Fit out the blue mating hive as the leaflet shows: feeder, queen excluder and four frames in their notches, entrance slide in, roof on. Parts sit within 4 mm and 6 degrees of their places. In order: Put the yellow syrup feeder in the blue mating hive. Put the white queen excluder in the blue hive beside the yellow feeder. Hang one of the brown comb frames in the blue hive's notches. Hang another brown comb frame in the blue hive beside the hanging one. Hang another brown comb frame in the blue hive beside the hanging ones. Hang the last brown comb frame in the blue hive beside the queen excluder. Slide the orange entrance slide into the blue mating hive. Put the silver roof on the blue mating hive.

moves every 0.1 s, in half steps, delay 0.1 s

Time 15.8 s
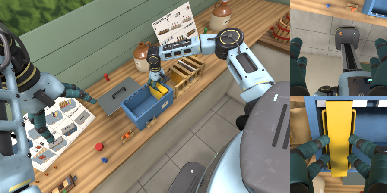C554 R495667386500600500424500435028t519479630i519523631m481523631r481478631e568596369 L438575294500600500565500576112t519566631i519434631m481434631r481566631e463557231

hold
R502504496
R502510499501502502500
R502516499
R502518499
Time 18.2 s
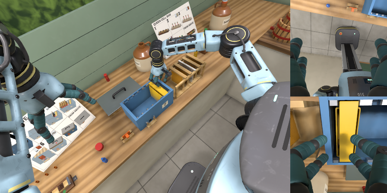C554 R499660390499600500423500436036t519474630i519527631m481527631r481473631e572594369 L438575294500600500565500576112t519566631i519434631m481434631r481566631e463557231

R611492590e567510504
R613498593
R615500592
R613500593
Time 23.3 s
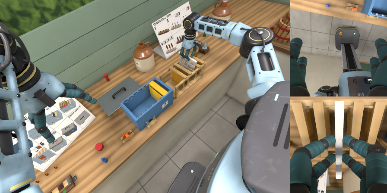C554 R545654429500600500423500436006t519490630i519512631m481511631r481489630e593598369 L438575294500600500565500576112t519566631i519434631m481434631r481566631e463557231

R464374466500496500500
R439404442500492500500
R415440421499488498500
R400470408499486498500
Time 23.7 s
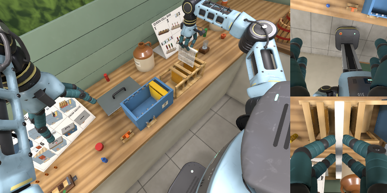C554 R541634425500600500424500435006t519490630i519512631m481511631r481489630e590591368 L438575294500600500565500576112t519566631i519434631m481434631r481566631e463557231

R391488402499484498500e463482498
R388496401500484500500e454480499
R387498399498484501500e450480497
R387500399498484501500e442482495
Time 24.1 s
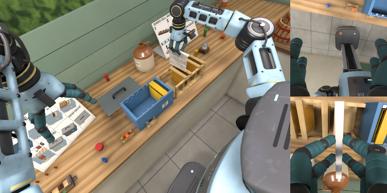C554 R525630412501600500429501429006t519490630i519512631m481511631r481489630e586588367 L438575294500600500565500576112t519566631i519434631m481434631r481566631e463557231

R387500397498484501500e434484493
R387500397498484501500e427484490
R386500398498486501500e419484486
R387502399498486501500
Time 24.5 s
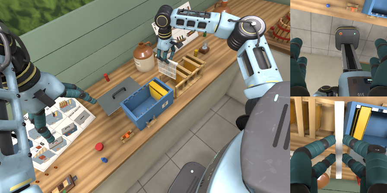C554 R507630397501600500436501424006t519490630i519512631m481511631r481489630e577585367 L438575294500600500565500576112t519566631i519434631m481434631r481566631e463557231

R392502403499486503500
R406510413499486503500t500514493i500477488m500479490r500520490
R426522431499488503500
R450534452
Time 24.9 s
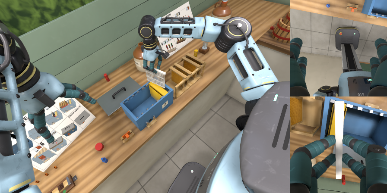C554 R490631383501600500441501419006t519490630i519512631m481511631r481489630e564584364 L438575294500600500565500576112t519566631i519434631m481434631r481566631e463557231

R471540471
R486534485
R496522493
hold
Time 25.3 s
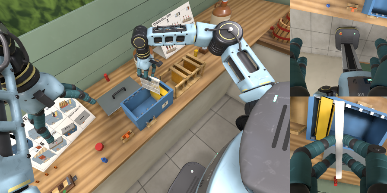C554 R484636377501600500444500417006t519490630i519512631m481511631r481489630e559586363 L438575294500600500565500576112t519566631i519434631m481434631r481566631e463557231

hold
hold
hold
R503514498e497500499
R503530498e497506502
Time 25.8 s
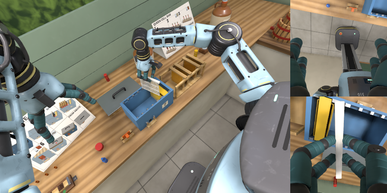C554 R483637377500600500444500417006t519490630i519512631m481511631r481489630e559586363 L438575294500600500565500576112t519566631i519434631m481434631r481566631e463557231

R503556498500502500500e496516505
R504578499500506500500e497526509
R507596500500520500500
R508602502500532500500
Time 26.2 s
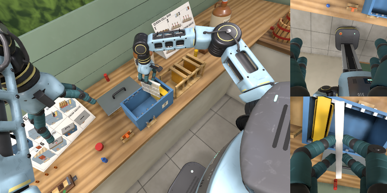C554 R484645377500600500443500418006t519490630i519512631m481511631r481489630e559588364 L438575294500600500565500576112t519566631i519434631m481434631r481566631e463557231

R509600503500540500500
R509590503500538500500
R507574500500528500500
R504556499500518500500
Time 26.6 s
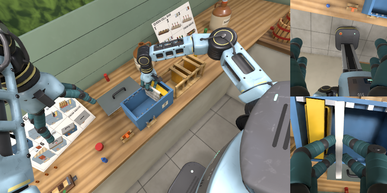C554 R484660377501600499430500429006t519490630i519512631m481511631r481489630e559594366 L438575294500600500565500576112t519566631i519434631m481434631r481566631e463557231

R503536498e493512500
hold
hold
hold
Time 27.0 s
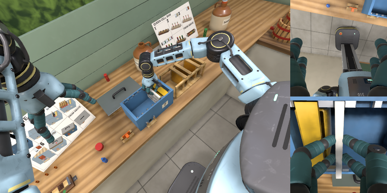C554 R485668378501600499424500435006t519490630i519512631m481511631r481489630e559596366 L438575294500600500565500576112t519566631i519434631m481434631r481566631e463557231

hold
R502504499
R502510499501498502500
R502516499
R502520499
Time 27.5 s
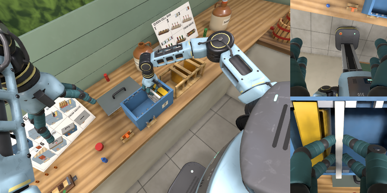C554 R485668378501600499424500435006t519490630i519512631m481511631r481489630e559596366 L438575294500600500565500576112t519566631i519434631m481434631r481566631e463557231

R502520499
R501520497
hold
hold
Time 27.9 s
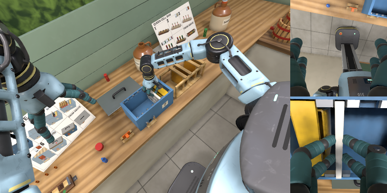C554 R485672378500600500425500434006t519490630i519512631m481511631r481489630e559598367 L438575294500600500565500576112t519566631i519434631m481434631r481566631e463557231

hold
hold
Rt500511495i500482491m500485493r500515493
R499498496t500504499i500494498m500495498r500505498
Rt500499500i500501500m500501500r500499500
